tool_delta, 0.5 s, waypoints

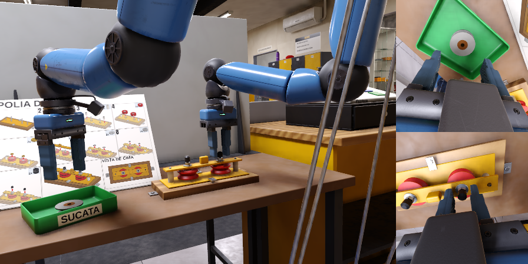R 54 156 816, 0 100 1, 92 0 40, 29. L -298 141 625, 0 100 0, 37 0 93, 70. Base. Camera 245, -1 12 99, 100 5 0

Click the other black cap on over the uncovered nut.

R500500486 L500500500
